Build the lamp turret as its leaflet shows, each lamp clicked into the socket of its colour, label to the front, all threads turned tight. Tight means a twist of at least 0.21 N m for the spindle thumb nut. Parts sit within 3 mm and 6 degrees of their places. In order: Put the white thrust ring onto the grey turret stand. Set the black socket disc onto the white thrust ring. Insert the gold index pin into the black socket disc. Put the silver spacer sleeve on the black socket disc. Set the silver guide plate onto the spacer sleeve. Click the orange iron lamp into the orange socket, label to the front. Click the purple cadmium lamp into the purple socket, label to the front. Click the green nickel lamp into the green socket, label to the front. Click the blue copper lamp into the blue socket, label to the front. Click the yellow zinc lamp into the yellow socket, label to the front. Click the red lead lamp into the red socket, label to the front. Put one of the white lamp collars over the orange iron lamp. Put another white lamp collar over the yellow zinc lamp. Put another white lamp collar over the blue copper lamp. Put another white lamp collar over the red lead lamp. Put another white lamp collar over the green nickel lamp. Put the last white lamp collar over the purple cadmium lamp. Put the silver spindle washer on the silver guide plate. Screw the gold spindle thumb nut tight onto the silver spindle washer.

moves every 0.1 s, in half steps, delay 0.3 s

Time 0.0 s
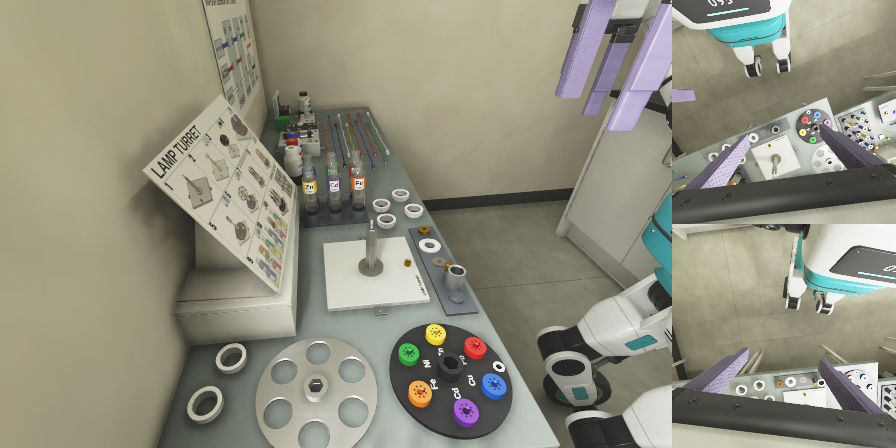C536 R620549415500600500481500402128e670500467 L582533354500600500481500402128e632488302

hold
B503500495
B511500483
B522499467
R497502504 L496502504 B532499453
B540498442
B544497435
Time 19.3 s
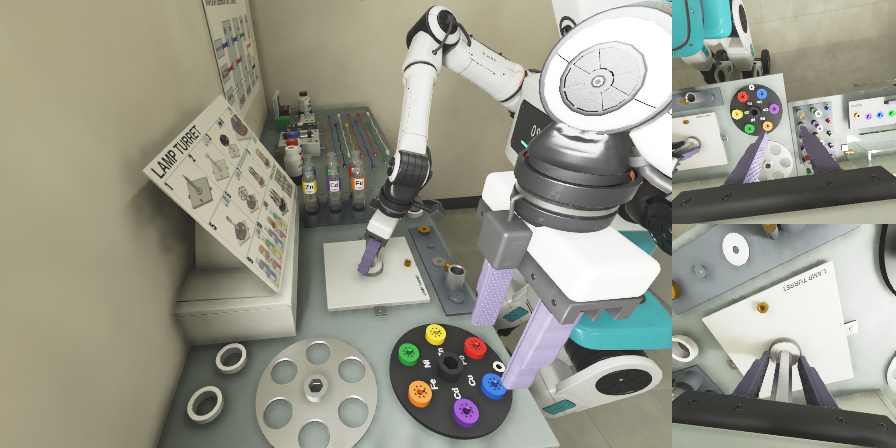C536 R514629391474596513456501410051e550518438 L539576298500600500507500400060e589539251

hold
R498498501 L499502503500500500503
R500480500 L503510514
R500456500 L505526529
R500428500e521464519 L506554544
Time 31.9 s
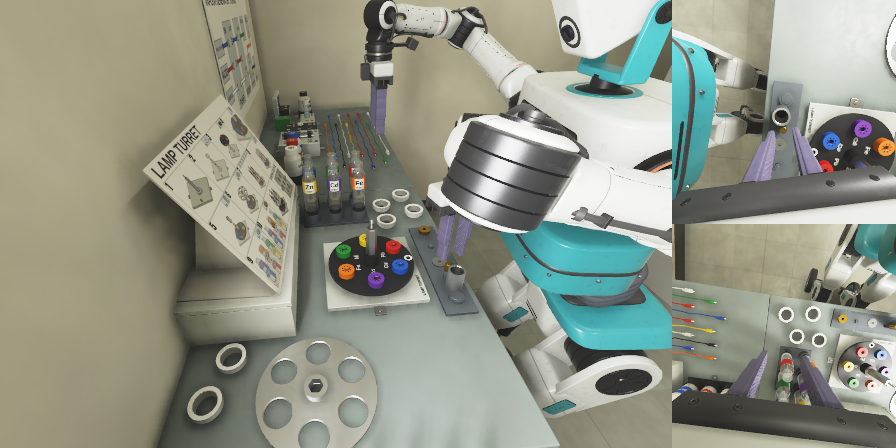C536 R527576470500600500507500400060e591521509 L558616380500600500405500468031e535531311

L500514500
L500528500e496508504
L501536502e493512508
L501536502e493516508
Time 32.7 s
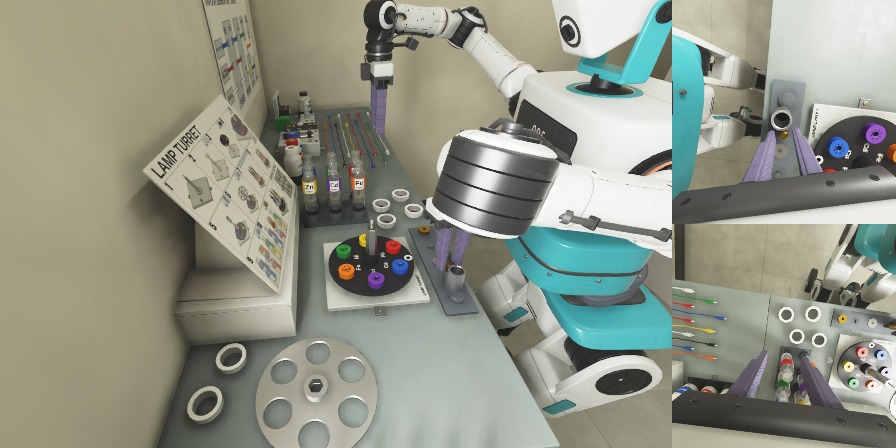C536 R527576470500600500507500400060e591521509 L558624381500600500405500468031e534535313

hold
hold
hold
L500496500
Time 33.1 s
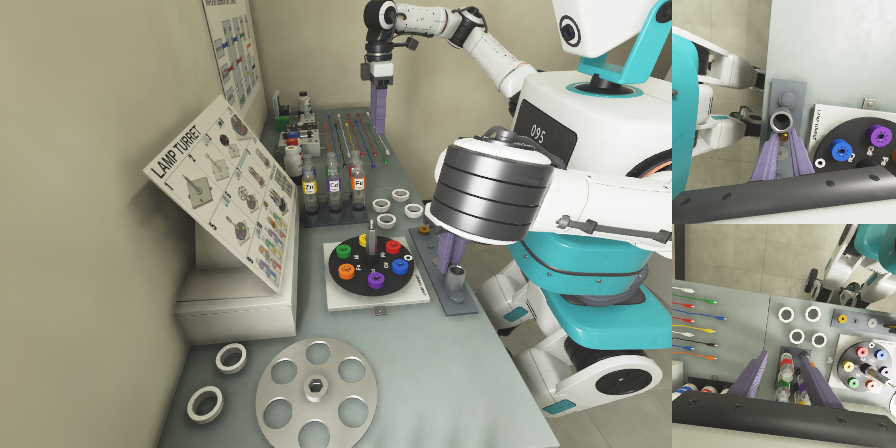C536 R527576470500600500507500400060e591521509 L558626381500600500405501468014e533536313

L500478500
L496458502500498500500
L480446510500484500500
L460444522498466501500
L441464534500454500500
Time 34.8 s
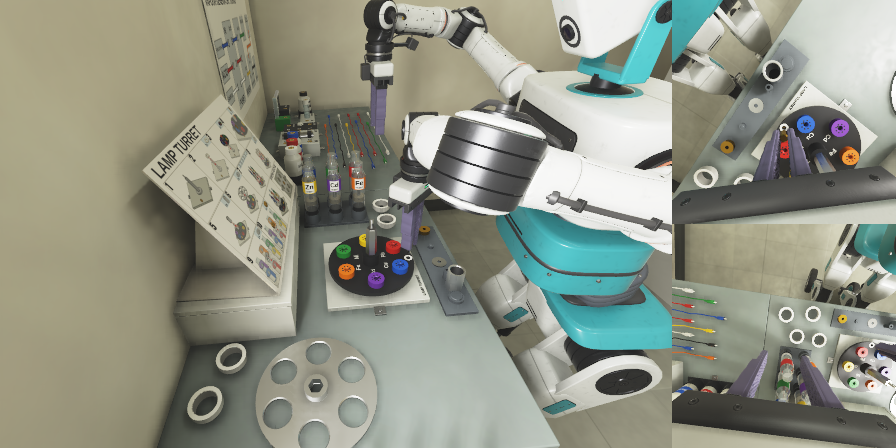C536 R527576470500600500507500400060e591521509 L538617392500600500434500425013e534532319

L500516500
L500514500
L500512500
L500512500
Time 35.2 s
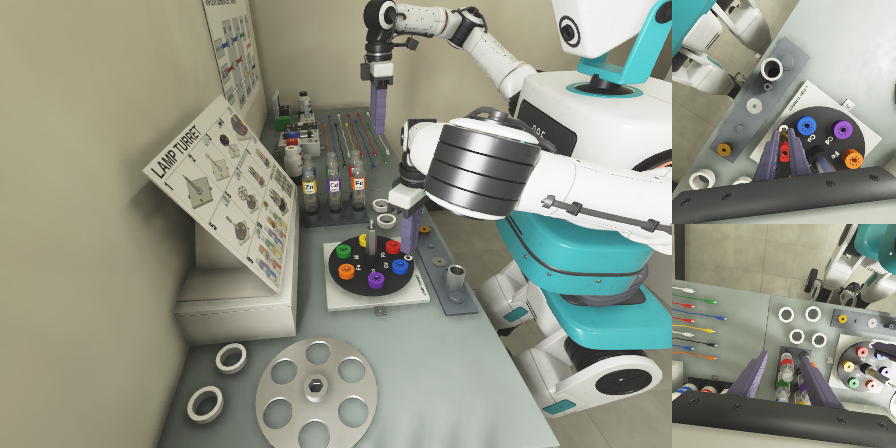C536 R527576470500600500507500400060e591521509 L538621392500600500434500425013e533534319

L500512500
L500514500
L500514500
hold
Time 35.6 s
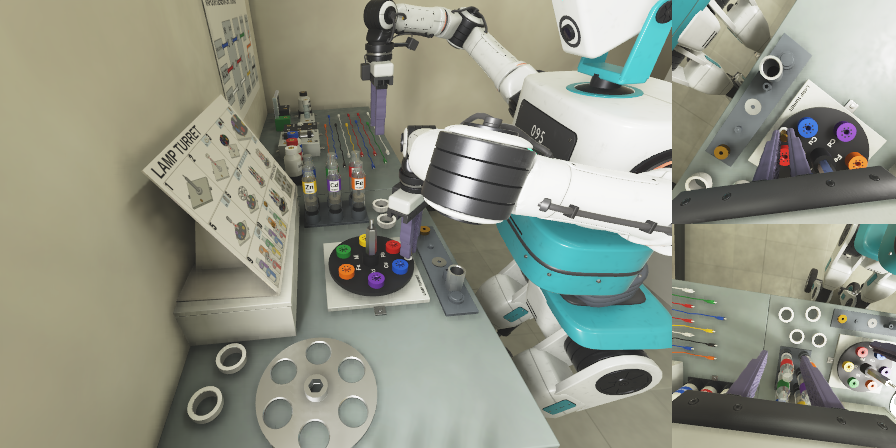C536 R527576470500600500507500400060e591521509 L538624392500600500434500425013e533535320

hold
hold
hold
L500502500500500500512
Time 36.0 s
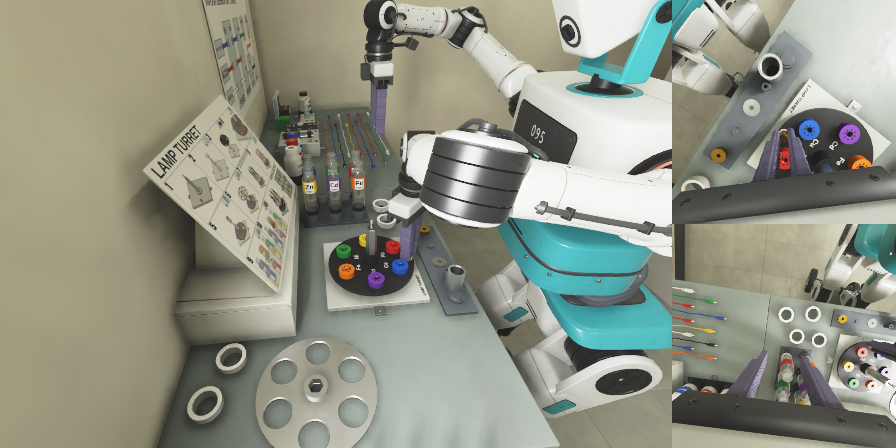C536 R527576470500600500507500400060e591521509 L538625392500600500434500425013e533536320

hold
hold
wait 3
L500488500
L500470500
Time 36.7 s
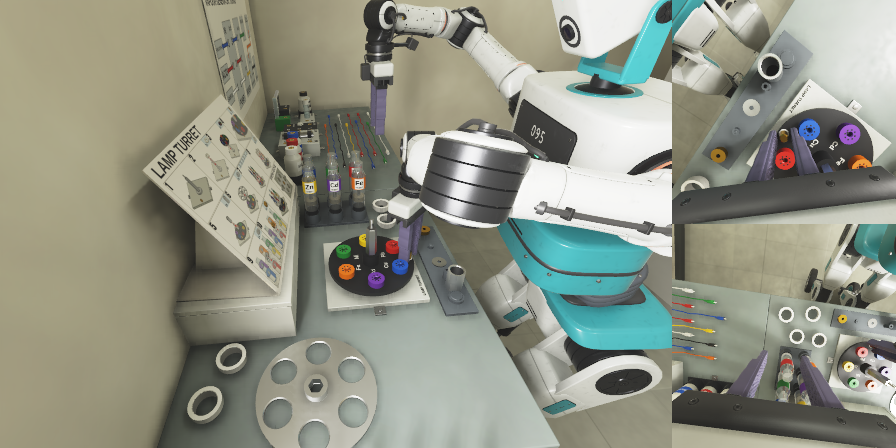C536 R527576470500600500507500400060e591521509 L538626392500600500434500425025e533536320

L516456487500500500529
L543450465e515462463
L563456446500498500500e520460450
L574470438e521470447
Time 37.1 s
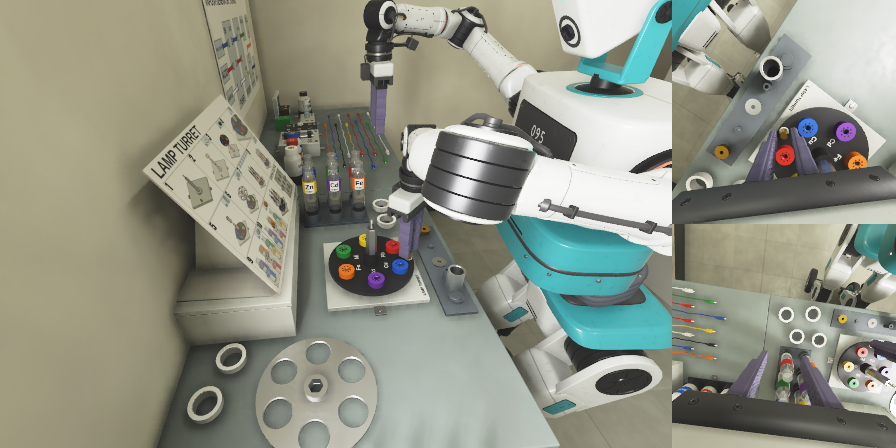C536 R527576470500600500507500400060e591521509 L539620391500600500434500425025e533533318

L569484441e518480455
L556496452e512488467
L541506466
L522510482
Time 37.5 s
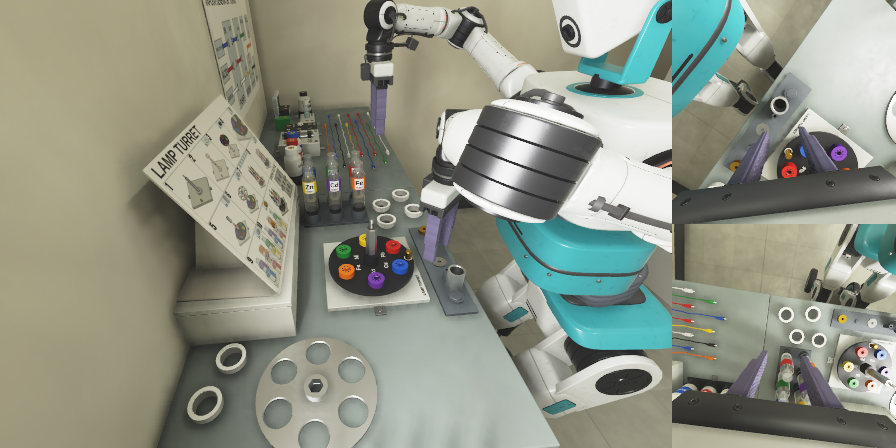C536 R527576470500600500507500400060e591521509 L554613378499600501435500424054e538526307

L510508493
L504506498
hold
hold
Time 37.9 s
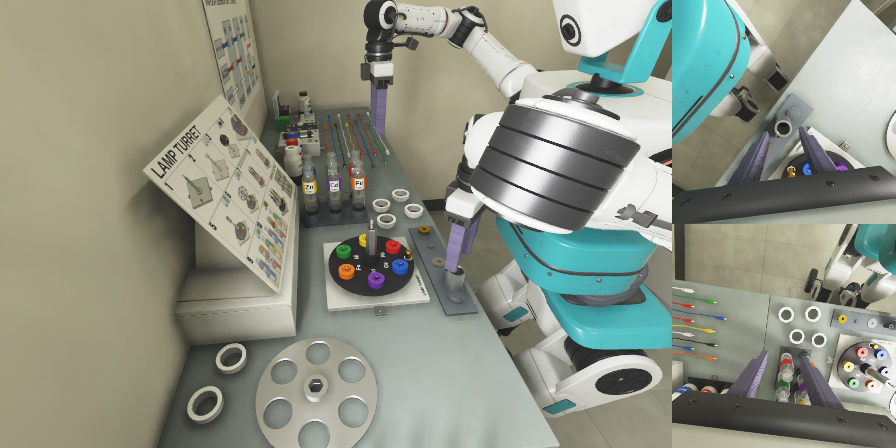C536 R527576470500600500507500400060e591521509 L560614374500600500435500424054e539526304

hold
L502518499
L502538499
L502548499
L500548500
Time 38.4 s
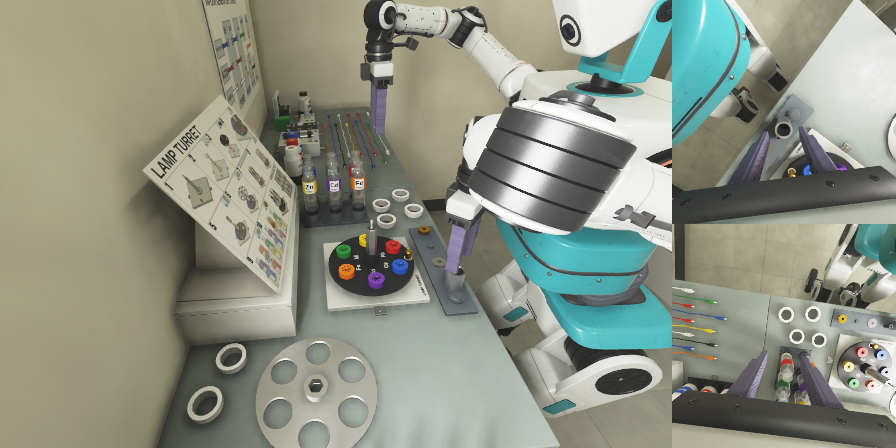C536 R527576470500600500507500400060e591521509 L560615374500600500435500424054e538527305

L500538500
L500524500
L500512500
hold
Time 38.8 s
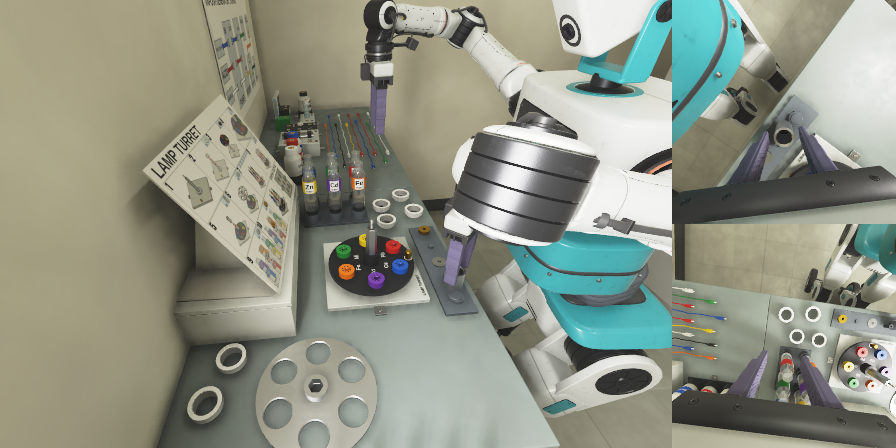C536 R527576470500600500507500400060e591521509 L560625373500600500434500424054e535533307

hold
L500500500500500500460
L500500500500500500460e503492505
L500500500500500500460
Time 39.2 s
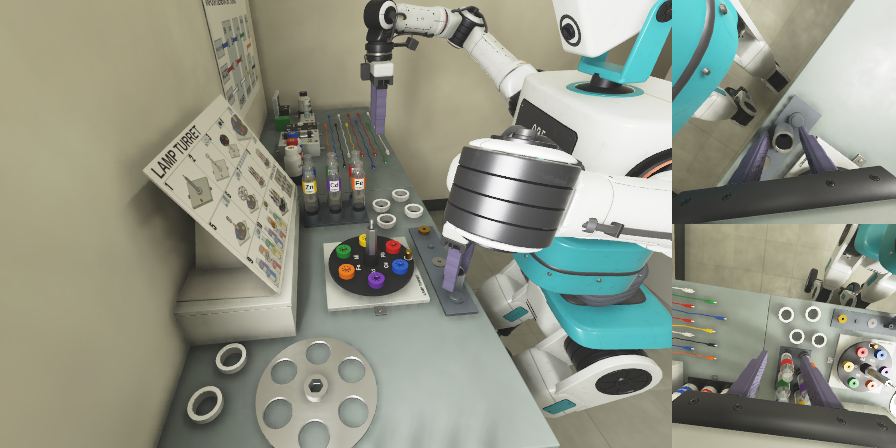C536 R527576470500600500507500400060e591521509 L560628373500600500435500424054e535534308

hold
hold
L500500500500500500465
L500496500
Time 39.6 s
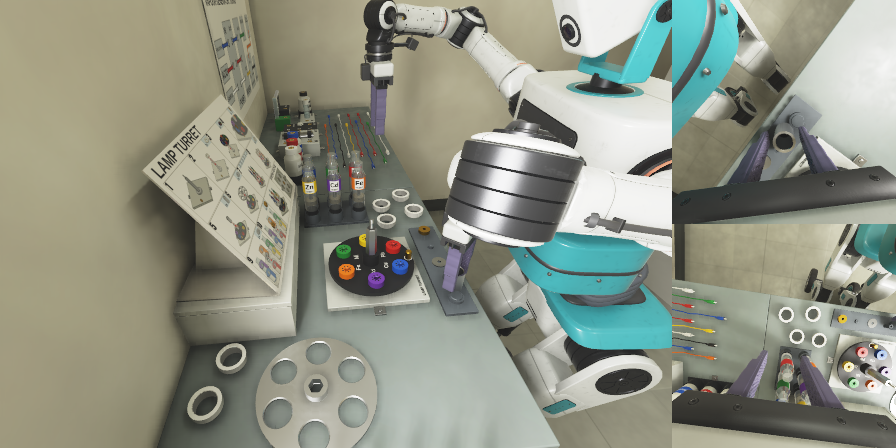C536 R527576470500600500507500400060e591521509 L560628373500600500435500424035e535533308

L500480500
L496460502
L479440508500496500500
L459428516500492500500
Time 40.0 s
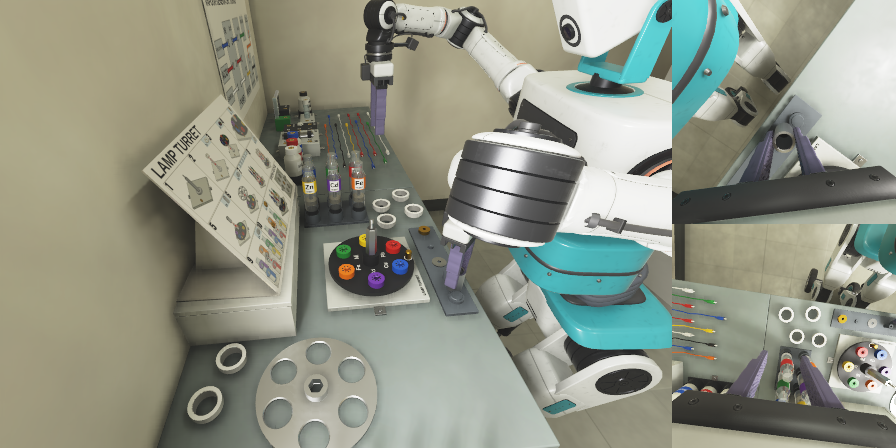C536 R527576470500600500507500400060e591521509 L560626373500600500435500424035e536532307

L444426522499488498500
L434430524500488500500
L430434526500488500500e509478509
L427436528500488500500e506478517
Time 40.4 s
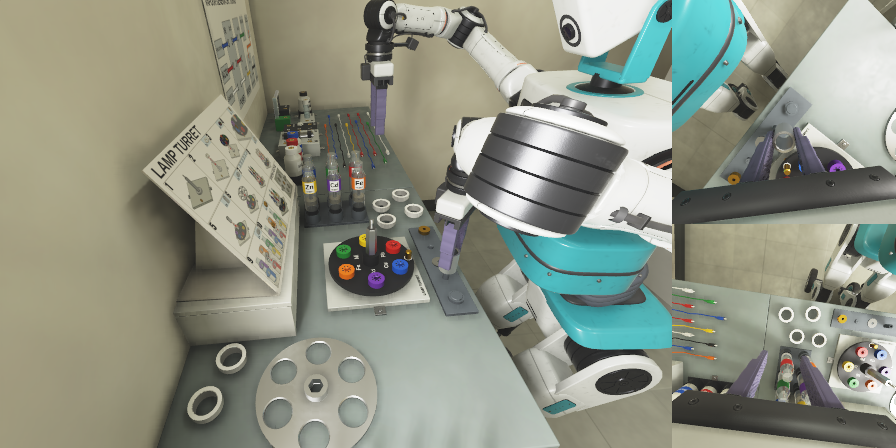C536 R527576470500600500507500400060e591521509 L552611376500600500439500421035e538526305

L425438529501488502500e503482523
L422442528499488503500e499486530
L420446529498488501500e498490537
L421454530500488500500e497492539
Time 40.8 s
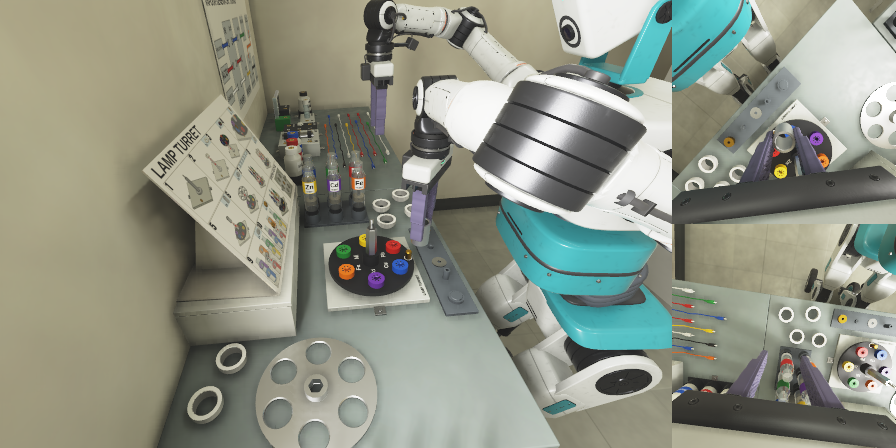C536 R527576470500600500507500400060e591521509 L536597382501600500446501416035e540522308

L432472525501490502500
L449492519501492502500
L470506511
L487510504499498503500
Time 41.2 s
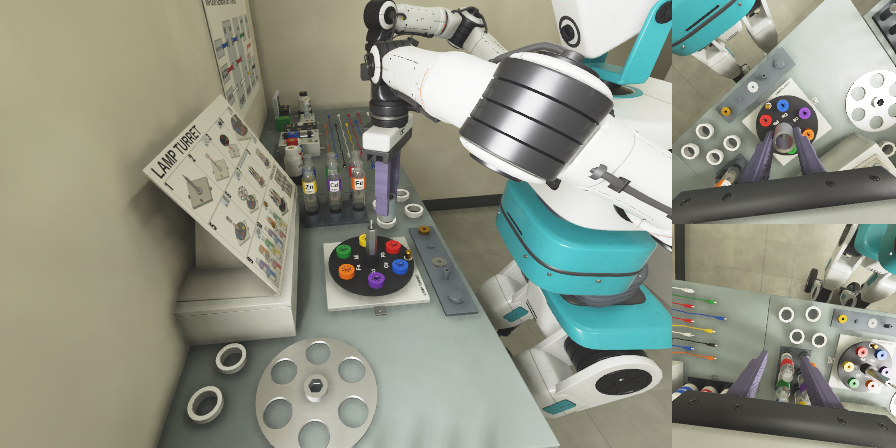C536 R527576470500600500507500400060e591521509 L520587389501600500454500411035e539521316

L496508502
L500504500501498502500
hold
hold
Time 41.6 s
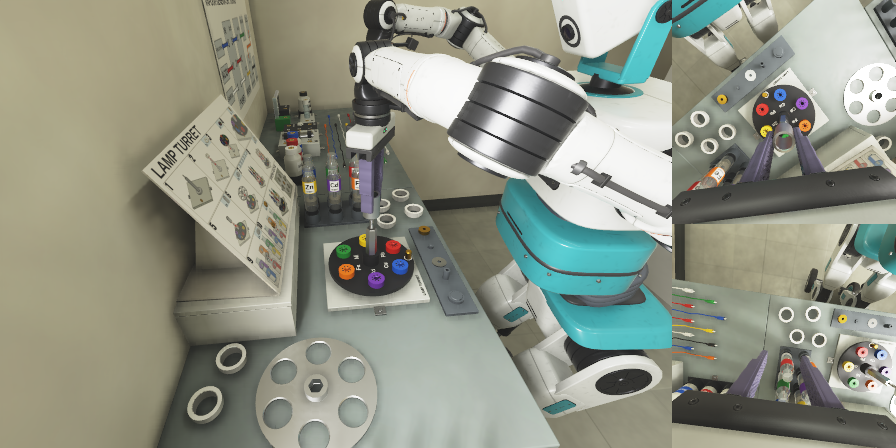C536 R527576470500600500507500400060e591521509 L516588390500600500456500410035e538522319

hold
L500518500
L500536500
L500538500
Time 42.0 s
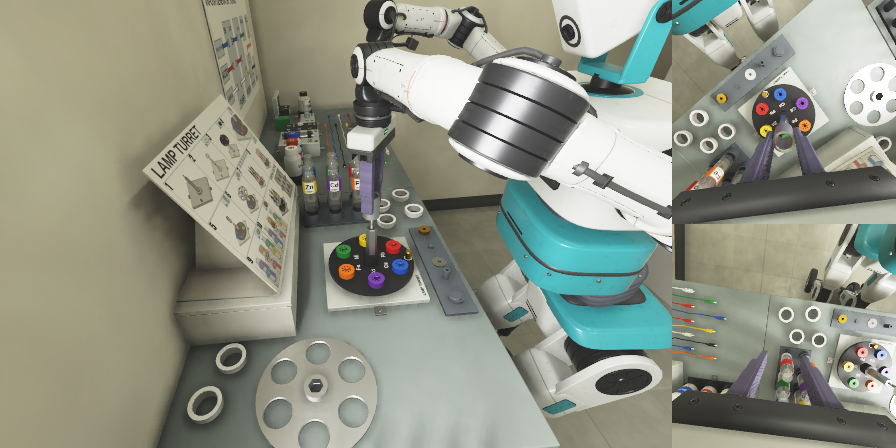C536 R527576470500600500507500400060e591521509 L516589390500600500456500410035e538522318

L501530502
L501526502
L502530499
L500546500
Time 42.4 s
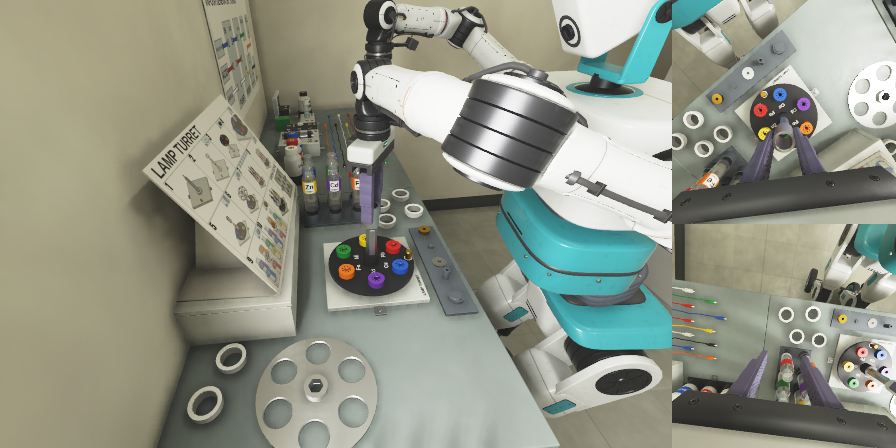C536 R527576470500600500507500400060e591521509 L515596390500600500456500410035e536525318

L500562500
L500560500e492522502
L500546500e495514503
L500532500
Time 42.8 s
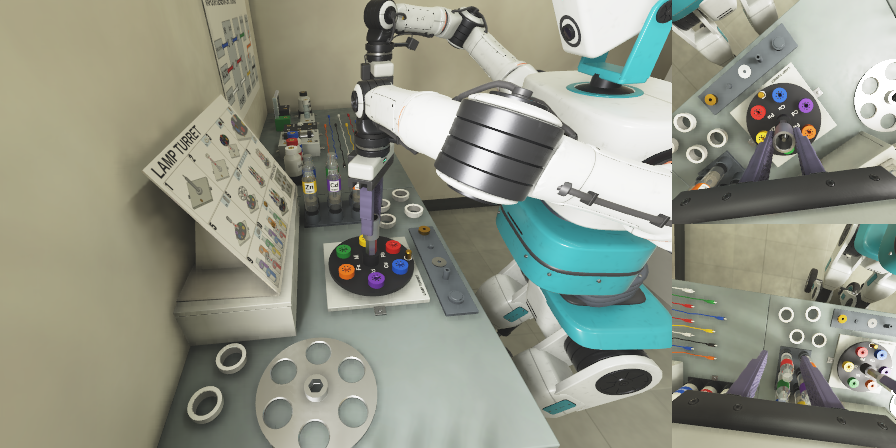C536 R527576470500600500507500400060e591521509 L516606390500600500456500410035e535530318

L500520500
L500510500
hold
hold
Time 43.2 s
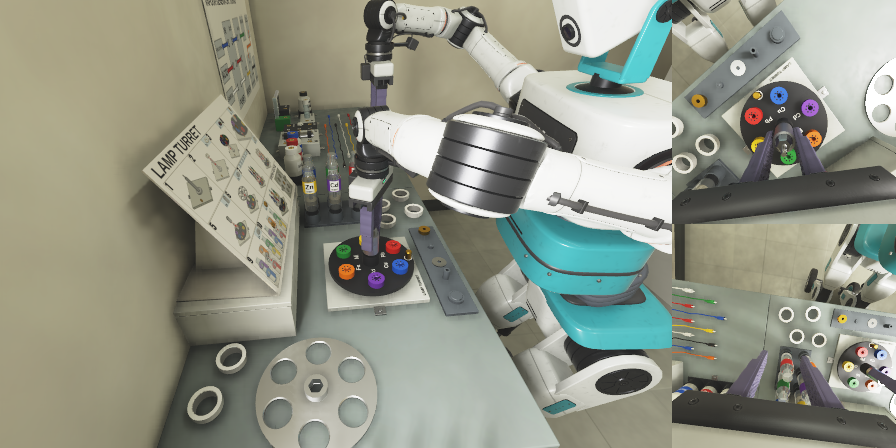C536 R527576470500600500507500400060e591521509 L516614390500600500456500410035e534533318

hold
L500502500500500500515
hold
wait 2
L500488500
